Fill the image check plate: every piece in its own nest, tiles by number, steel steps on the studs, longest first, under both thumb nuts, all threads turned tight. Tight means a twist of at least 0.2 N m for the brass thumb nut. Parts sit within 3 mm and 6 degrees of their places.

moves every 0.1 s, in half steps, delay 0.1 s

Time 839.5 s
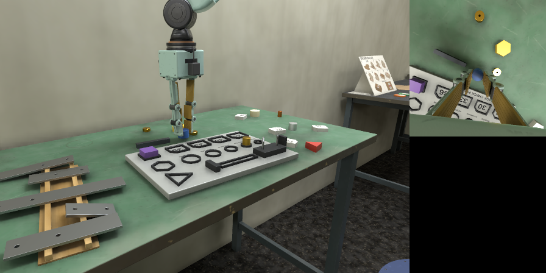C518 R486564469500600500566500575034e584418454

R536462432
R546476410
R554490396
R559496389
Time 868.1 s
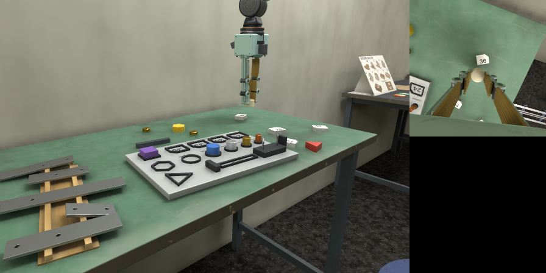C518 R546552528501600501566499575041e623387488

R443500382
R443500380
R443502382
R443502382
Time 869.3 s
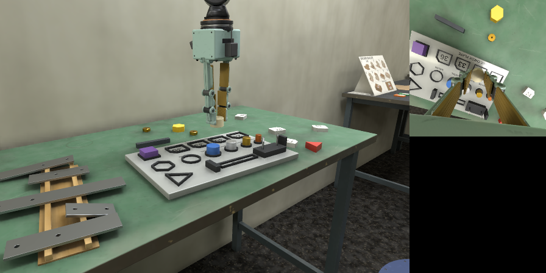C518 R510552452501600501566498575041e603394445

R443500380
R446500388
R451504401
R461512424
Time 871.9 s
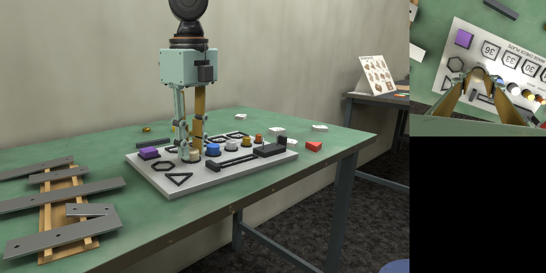C518 R494564417500600500566500575041e589410424

R500502500500500500523
hold
hold
hold
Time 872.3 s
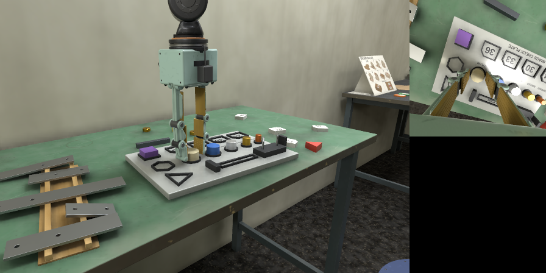C518 R494564417500600500566500575060e589410424

hold
hold
R500494500
R500486500
R499472506
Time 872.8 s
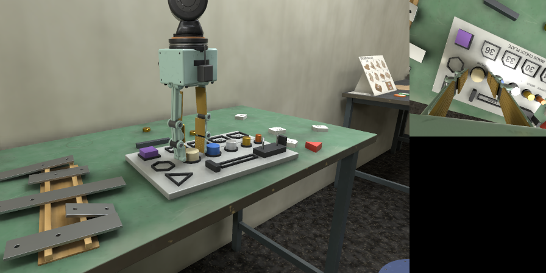C518 R494564417500600500566500575064e589410424

R497460517
R493460540500498500500
R488472567500494500500
R483488595500494500500
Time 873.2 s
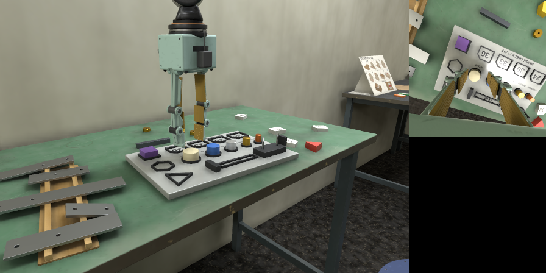C518 R493556422500600500565500576064e591406426

R480496612500492500500
R478498622500492500500
R477500626500492500500
R475500627502492500500
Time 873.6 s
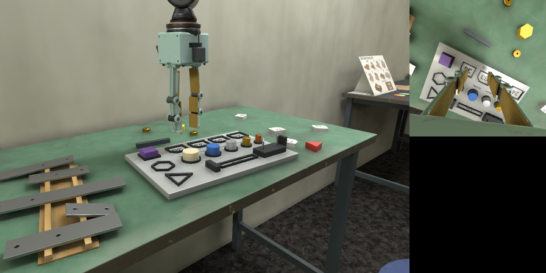C518 R488555447500600499560501580064e590408440

R477502626502492500500
R477502626502492502500
R477500628502492502500
R478502620502492502500
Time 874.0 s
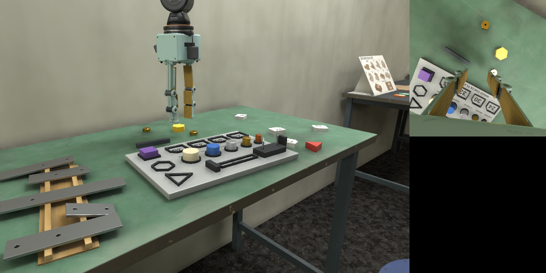C518 R484555474501600498555501584064e586415455

R480502608504492501500
R485506582
R490514553505498503500
R493524528503498504500
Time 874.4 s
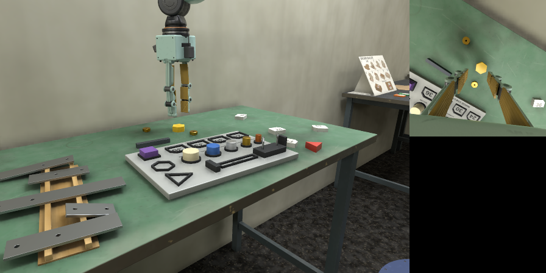C518 R480555495501600499551501586064e584423468

R496526513
R499522506
R500514500
R500506500502500500500
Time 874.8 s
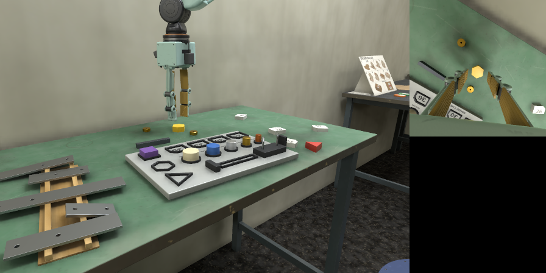C518 R479560498500600499550501586064e583426471

hold
hold
hold
R500506498500500500492
R500514498
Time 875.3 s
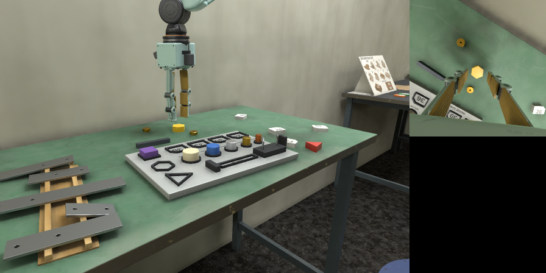C518 R479561498500600500550500586064e582426470

R500526498
R500532500
R498530500
R498522500
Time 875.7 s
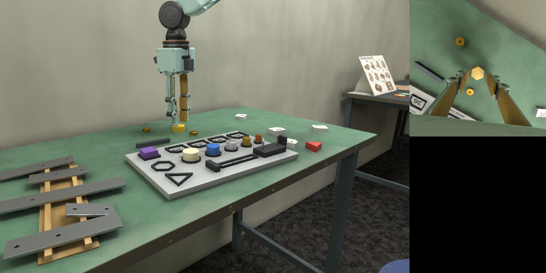C518 R479566497501600500550500586056e581429471

R500514500
hold
R500502500
hold
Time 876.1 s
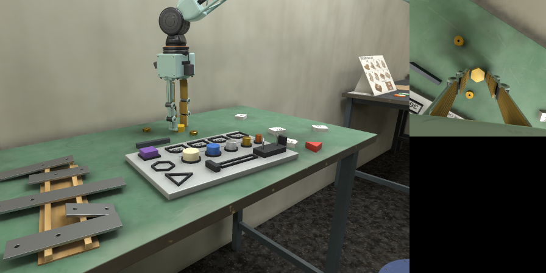C518 R479569497500600500550500586056e580430471

hold
R500500500500500500473
hold
hold
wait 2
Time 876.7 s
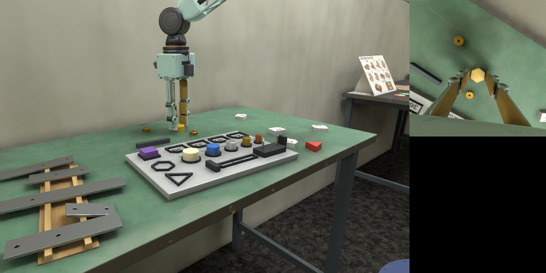C518 R479569497500600500550500586046e580430471

hold
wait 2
R502496500
R501480494
R499460486500498500500
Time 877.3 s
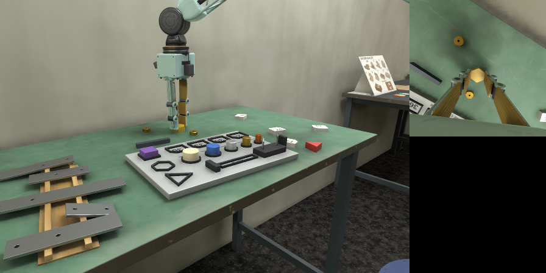C518 R479569497500600500550500586041e580430471

R499442462500492500500
R498438435500488500500
R499452407502484500500
R497472389502480498500
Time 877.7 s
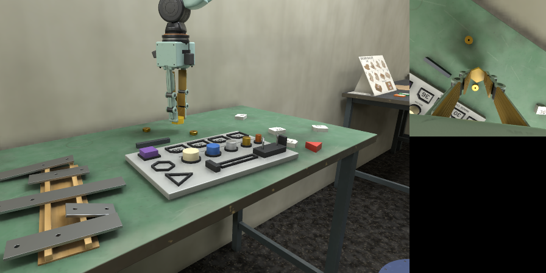C518 R479558489499600500546501589041e583423466

R497488378500476498500
R497494374498476498500
R498496372498476498500
R498500370498476498500
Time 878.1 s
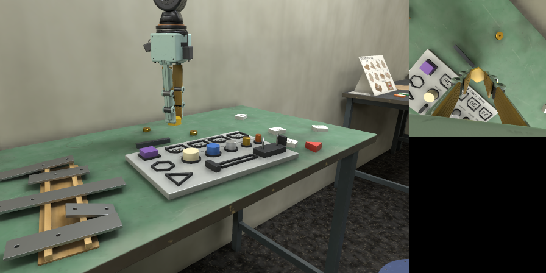C518 R478554464500600501531499595041e584417451

R498500370498476498500
R498500372498476500500
R498500372498476500500
R497500374496476501500
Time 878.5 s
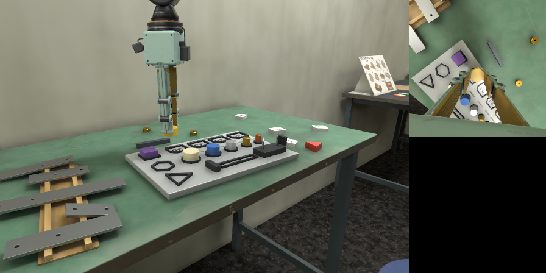C518 R478554436500600501513499599041e584417435

R497500385496478499500
R498502401498482498500
R499512429498488500500
R500524457496492501500
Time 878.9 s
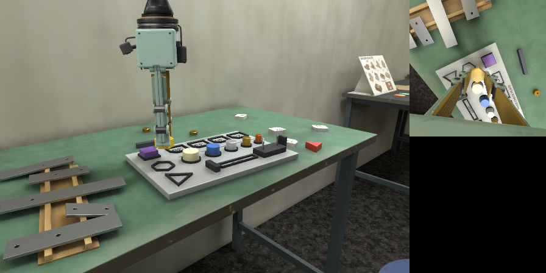C518 R477554412501600501497499600041e583419421

R501530482496496501500
R499528492
R500518498
R500510500
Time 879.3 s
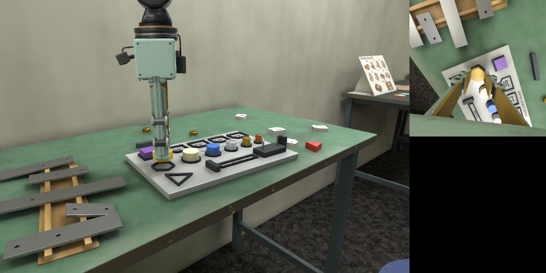C518 R477560405500600500493500600041e582421418

hold
R500502500
hold
hold
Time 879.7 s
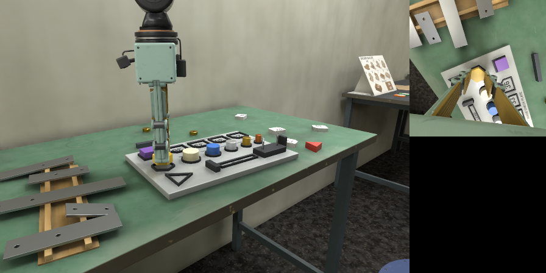C518 R477561405500600500493500600041e581422418

hold
R500502500
R500504500500498500500
R500506500
R500508502
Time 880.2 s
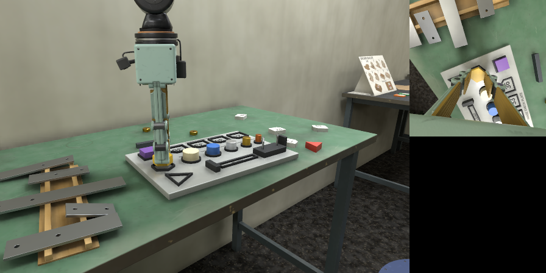C518 R477562405500600500492500600041e581422418

R500510502
R500510500
R500508498
R500506500
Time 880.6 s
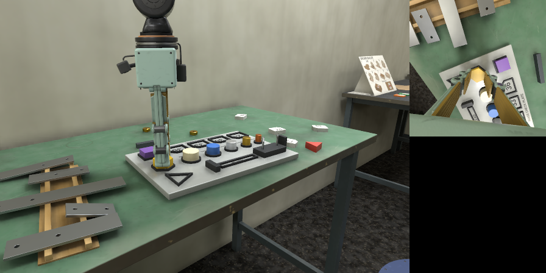C518 R477564405500600500492500600041e581423418

R500504500
R500502500
hold
hold
R500502500500500500511
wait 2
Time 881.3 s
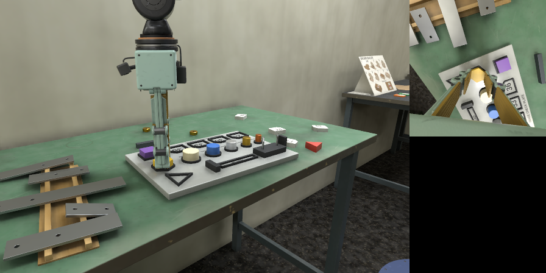C518 R477565405500600500492500600041e580424418

hold
R500494500
R500486500
R499474506
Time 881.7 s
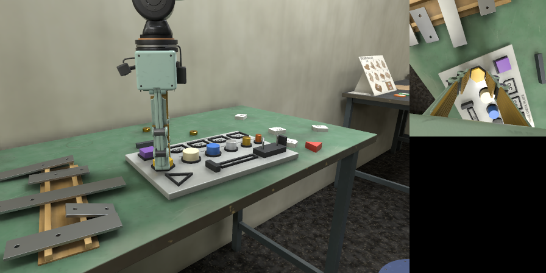C518 R477565405500600500492500600052e580423418

R495464517500496500500
R489466541500490500500
R482478566500482500500
R473490593500476500500
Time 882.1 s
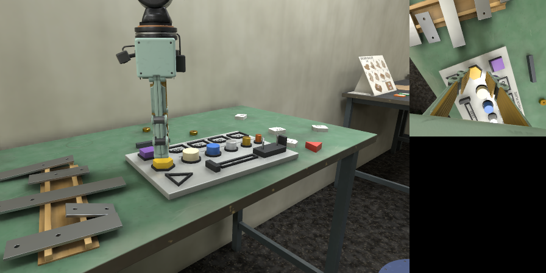C518 R476558410500600500489500599052e582421420

R470496609500474498500
R467500618500470498500
R466502622500470500500
R467500618500470502500
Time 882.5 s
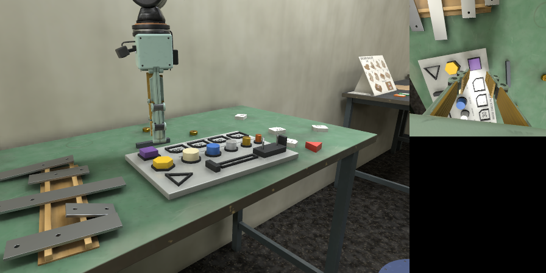C518 R470556432501600500469501595052e578425433

R471500605500474502500
R477506582502480502500
R484518554502488502500
R491524528502492502500
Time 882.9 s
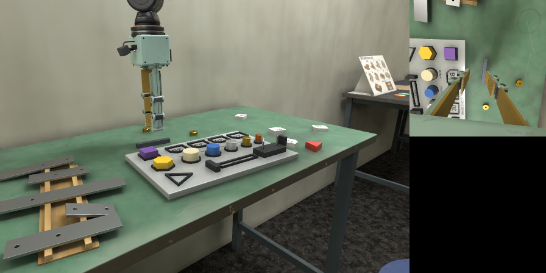C518 R464556454501600499451502587052e574433446

R496526513
R499522506
R498514502
R500504500502500502500
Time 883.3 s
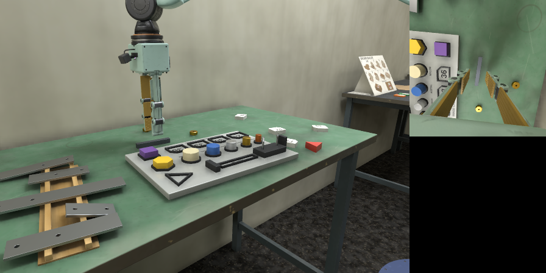C518 R463562458501600499448501586052e573437448

R500502498
hold
hold
R500504500500500500476
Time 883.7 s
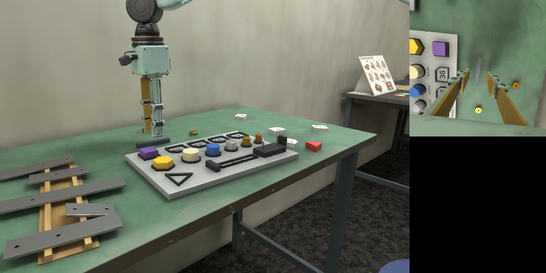C518 R463563458500600500448500586052e573437448

R498510498
R498522498
R498530498
R500528500
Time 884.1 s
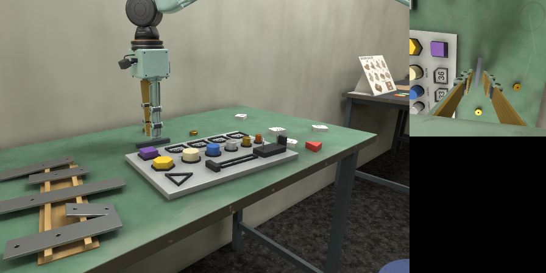C518 R462566458501600500448500585029e572438448

R500522500
R500512500
hold
R500502500
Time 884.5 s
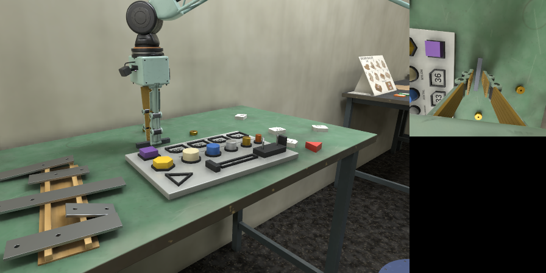C518 R462570458501600500448500585028e571441448

R500500500
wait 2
R500500500500500500472
R500500500
hold
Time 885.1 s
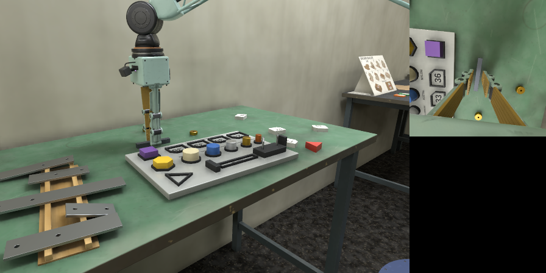C518 R462570458500600500448500585028e571441448

hold
hold
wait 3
R500496500
R504480497
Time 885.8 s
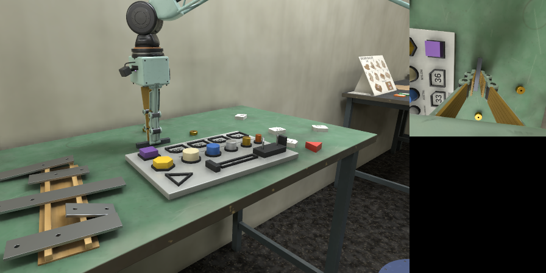C518 R462570458500600500448500585014e571441448

R511460492
R530438478
R550432464500498500500
R574440448
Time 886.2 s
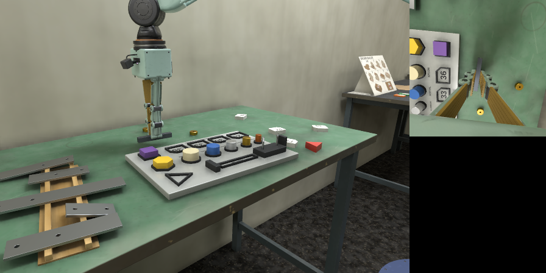C518 R465563456500600500448500586014e574433447

R587460435
R599480429499498496500
R602488426499496494500
R604494425
